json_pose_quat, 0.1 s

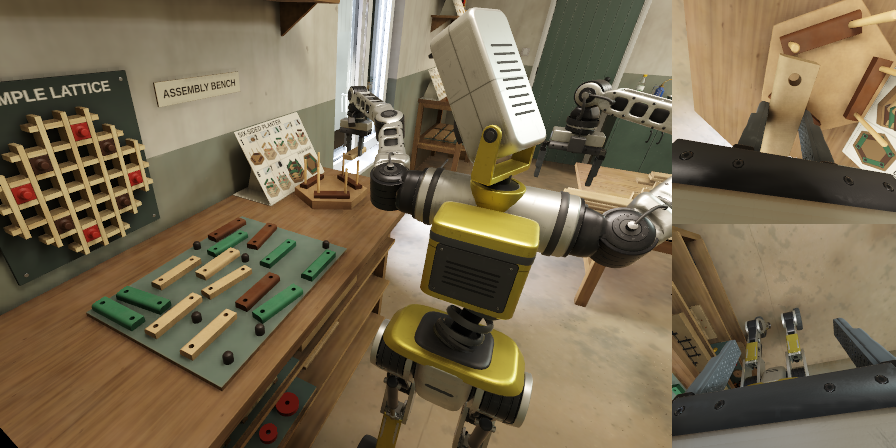R 378 -142 295, 0 0 -100, 0 -100 0, 110. L 526 530 199, 0 0 -100, 0 100 0, 35. Base. Camera -691 -13 632, 78 39 -49, 46 -88 3
{"right": {"position": [0.378, -0.142, 0.295], "rotation": [0.000, 1.000, 0.000, 0.000], "gripper": 0.110}, "left": {"position": [0.526, 0.530, 0.199], "rotation": [0.000, 0.001, 1.000, 0.000], "gripper": 0.035}, "base": [0.000, 0.000, 0.000]}

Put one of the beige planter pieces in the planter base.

{"left": {"position": [0.519, 0.529, 0.194], "gripper": 0.026}}
